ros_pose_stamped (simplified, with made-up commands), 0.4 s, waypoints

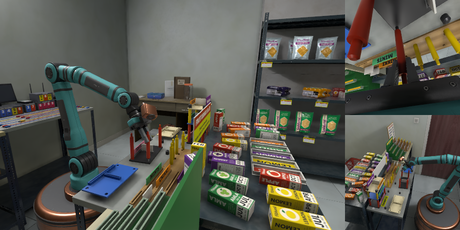R 532 233 122, 55 19 -81, -33 94 0, 17. Base. Camera 1304 -169 458, -79 56 -24, 57 82 1
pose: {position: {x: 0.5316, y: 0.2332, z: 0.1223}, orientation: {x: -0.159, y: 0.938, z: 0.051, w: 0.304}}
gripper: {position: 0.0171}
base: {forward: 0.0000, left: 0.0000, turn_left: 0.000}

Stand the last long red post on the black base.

pose: {position: {x: 0.5316, y: 0.2332, z: 0.0963}, orientation: {x: -0.157, y: 0.938, z: 0.052, w: 0.303}}
gripper: {position: 0.0000}
base: {forward: 0.0001, left: 0.0000, turn_left: 0.000}
